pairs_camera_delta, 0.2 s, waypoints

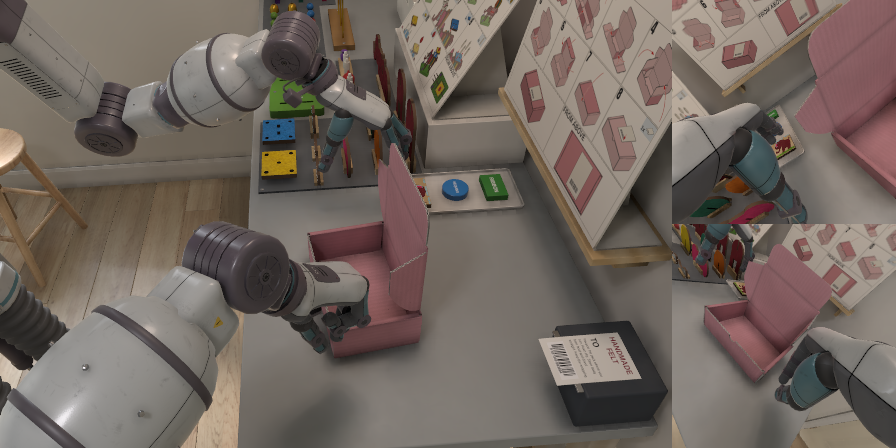R -9 152 818, 2 74 67, 85 -37 38, 0, tips 21 45 154, 24 72 155, 8 54 93. L 50 -111 1100, 2 74 67, -100 4 0, 118, tips 21 14 152, 30 -130 154, 6 -120 155. Base. Camera 775, -2 -74 -67

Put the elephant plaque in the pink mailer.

R: position x=-1 y=+0 z=+1 rotation rx=+0.0 ry=-0.2 rz=+0.1 grip=+1 thumb thumb_x=+0 thumb_y=+0 thumb_z=+0 index index_x=+0 index_y=+0 index_z=+0 middle middle_x=+0 middle_y=+0 middle_z=+0 | L: position x=+10 y=+1 z=+14 grip=-7 thumb thumb_x=+0 thumb_y=-6 thumb_z=+1 index index_x=+0 index_y=+6 index_z=+1 middle middle_x=+0 middle_y=+0 middle_z=+0 | base forward=+0 left=+0 turn_left=+0.0
